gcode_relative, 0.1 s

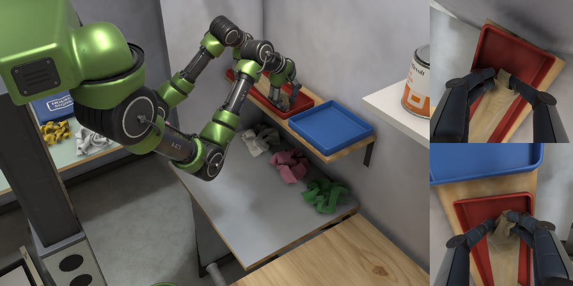R 663 -21 1227, 17 -5 -98, -98 3 -17, 20, tips 0 -19 145, 12 18 147, -12 18 147. L 660 209 1228, 17 7 -98, 94 30 18, 21, tips 0 19 145, 12 -19 146, -12 -18 146. Base. Camera -50 -884 1997, 35 68 -64, 86 -50 -7

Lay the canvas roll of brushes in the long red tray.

T1 G91 G1 X-0.4 Y-3.0 Z8.6
T2 G91 G1 X-0.8 Y0.9 Z7.5 A0.0 B0.0 C0.0 S12.0
T2 M100 (thumb) 0.0 -4.0 -1.0
T2 M100 (index) 0.0 3.8 -1.0
T2 M100 (middle) 0.0 3.0 -1.0
